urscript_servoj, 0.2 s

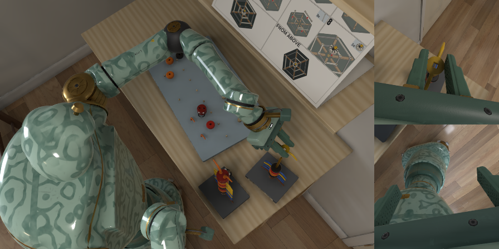R joints 116 46 -80 139 -102 116 -123, 282 -160 293, 0 0 -100, 0 -100 0, 110. L joints 101 30 -86 97 -128 66 18, 603 32 288, 56 -43 -70, -60 -80 1, 24. Torso joints 341. Base. Camera 399 -243 1187, -6 40 -92, 99 -10 -11
servoj([2.0324, 0.8018, -1.4047, 2.4337, -1.7759, 2.0288, -2.1482]) # right
rq_move(0) # right
servoj([1.7686, 0.5289, -1.5073, 1.6850, -2.2301, 1.1551, 0.3127]) # left
rq_move(198) # left
set_torso([0.341])
set_base([0.000, 0.000, 0.0000])

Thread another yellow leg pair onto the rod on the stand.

servoj([2.0306, 0.8011, -1.4041, 2.4347, -1.7759, 2.0269, -2.1456]) # right
servoj([1.7520, 0.4430, -1.5348, 1.5758, -2.2170, 1.1022, 0.3014]) # left
rq_move(221) # left
set_base([0.000, 0.000, -0.0001])
